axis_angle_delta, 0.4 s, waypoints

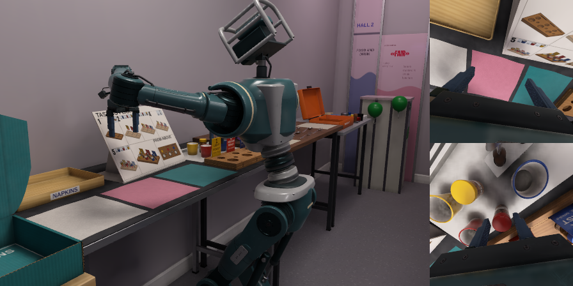R 416 -343 910, 0 0 -100, -50 -87 0, 49. L 452 268 1044, 0 0 -100, 0 -100 0, 110. Base. Camera -527 1252 1263, 51 -84 -19, -86 -52 0

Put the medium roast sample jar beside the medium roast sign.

right position: 0.0 0.0 0.0; gripper: 4.4
base: 0.0 0.0 0.0
